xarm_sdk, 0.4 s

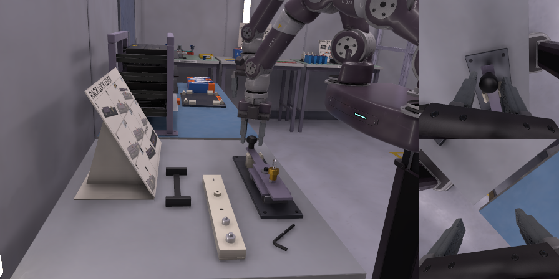R 305 -441 169, -1 1 -100, 88 -47 -1, 94. L 339 -196 78, 0 0 -100, -93 37 0, 44. Base. Camera 603 834 419, -12 -94 -31, -99 11 5
right.set_servo_cartesian([305.0, -441.3, 169.2, -179.4, -0.3, 62.1])
right.set_gripper_position(848)
left.set_servo_cartesian([338.6, -196.0, 78.3, -179.9, 0.0, -111.4])
left.set_gripper_position(401)
base.move(0.0, 0.0, 0.0)

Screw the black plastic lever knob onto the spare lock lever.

right.set_servo_cartesian([304.7, -441.2, 169.3, -179.4, -0.3, 62.1])
right.set_gripper_position(850)
left.set_servo_cartesian([338.1, -196.4, 78.0, -179.9, -0.2, -110.7])
left.set_gripper_position(39)
